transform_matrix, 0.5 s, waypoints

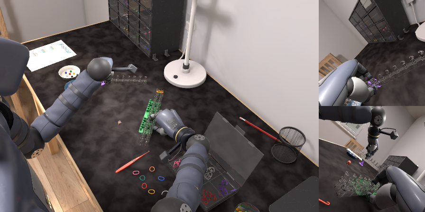R 550 235 20, -1 64 -76, -5 76 64, 3, tips 15 36 123, 15 63 125, 7 45 65, -10 42 58, -22 41 53. L 501 476 77, 13 22 -97, -45 -86 -26, 0, tips 15 -37 123, 16 -57 124, 7 -45 63, -10 -42 56, -22 -42 51. Camera 108 -390 850, 43 58 -69, 83 -55 5
right matrix: -0.999 -0.052 -0.008 0.550 -0.045 0.763 0.644 0.235 -0.027 0.644 -0.765 0.020; gripper: 0.003; thumb: 0.015 0.036 0.123; index: 0.015 0.063 0.125; middle: 0.007 0.045 0.065; ring: -0.010 0.042 0.058; little: -0.022 0.041 0.053
left matrix: 0.884 -0.449 0.129 0.501 -0.467 -0.856 0.222 0.476 0.010 -0.257 -0.966 0.077; gripper: 0.000; thumb: 0.015 -0.037 0.123; index: 0.016 -0.057 0.124; middle: 0.007 -0.045 0.063; ring: -0.010 -0.042 0.056; little: -0.022 -0.042 0.051

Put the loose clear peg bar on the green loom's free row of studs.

right matrix: -0.999 -0.052 -0.007 0.550 -0.045 0.764 0.644 0.234 -0.028 0.644 -0.765 0.016; gripper: 0.000; thumb: 0.016 0.040 0.122; index: 0.017 0.055 0.123; middle: 0.007 0.045 0.063; ring: -0.010 0.043 0.056; little: -0.022 0.042 0.051
left matrix: 0.641 -0.736 0.216 0.500 -0.767 -0.621 0.160 0.456 0.016 -0.268 -0.963 0.084; thumb: 0.019 -0.060 0.113; index: 0.021 -0.033 0.113; middle: 0.006 -0.045 0.063; little: -0.021 -0.042 0.051
